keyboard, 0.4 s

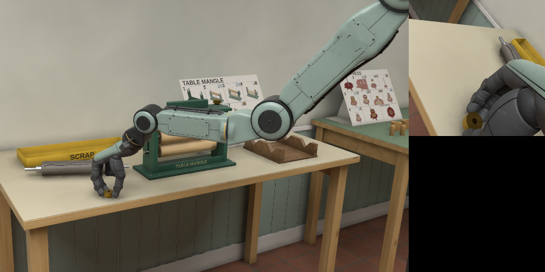R -253 538 1298, 0 100 0, -89 0 46, 21, tips 20 34 149, 31 75 150, 8 73 150, -14 49 79. Base. Camera 558, 1 27 96, 100 -5 0

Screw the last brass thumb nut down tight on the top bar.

> r12 x16 thumb 0 3 -1 index 0 -2 0 middle 0 -2 -1 ring 0 0 -3
